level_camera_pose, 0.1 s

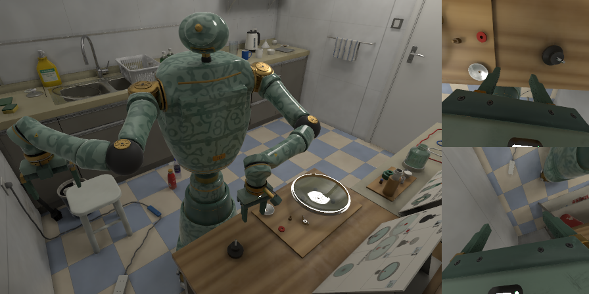R -527 552 589, 0 100 0, 89 0 46, 110. L 108 679 591, 1 100 -1, -89 1 -45, 62. Base. Camera 771, 0 56 83, 100 1 0
R368638397500600500589500546110 L527670398501600499411501455062 B500500500

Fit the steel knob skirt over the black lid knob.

L535670408501600500411501455069
